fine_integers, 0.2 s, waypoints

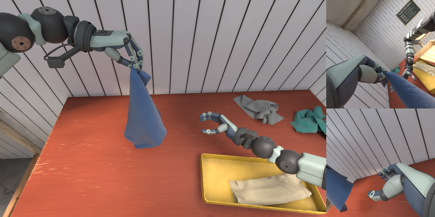R 453 -171 1047, 9 98 -17, 100 -9 0, 50, tips 13 8 104, 17 70 105, 4 71 105, -11 71 102. L 465 42 1297, -12 -56 -82, 0 83 -56, 0, tips 10 -36 104, 18 -39 104, 3 -41 105, -10 -38 102. Base. Head -3 50. Camera 131 -5 1531, 64 -3 -77, -5 -100 0
45331,-17065,104700,-14105,-12816,-11803,4968,1268,818,10420,1746,7027,10514,352,7065,10509,-1071,7092,10196,46455,4249,129686,-559,-28871,8921,0,1010,-3597,10401,1811,-3859,10432,298,-4057,10532,-1046,-3771,10235,0,0,0,-511,8724

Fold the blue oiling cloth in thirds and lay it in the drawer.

45345,-17057,104701,-14106,-12815,-11802,4998,1280,793,10419,1742,7047,10514,356,7084,10512,-1068,7112,10197,45897,4091,129584,-2206,-28618,8610,0,1913,-7356,7774,1387,-1556,8998,455,-2912,9784,-1044,-3839,10232,-23,13,-2,-520,8724
